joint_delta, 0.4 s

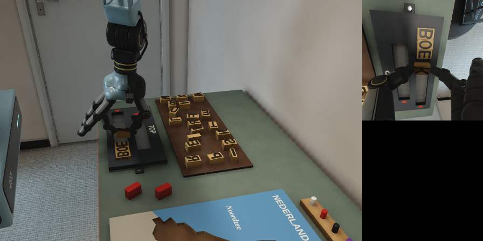R joints -12 33 27 131 -22 25 -117, 418 279 60, -12 2 -99, -98 14 12, 36, tips 0 -32 175, 30 114 166, 0 28 178, -30 106 171. Torso joints 495. Camera 285 -516 536, 32 81 -50, 93 -37 1

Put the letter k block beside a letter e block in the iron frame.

R502502502506499494499485t500504499i500500500m500495499r500500500
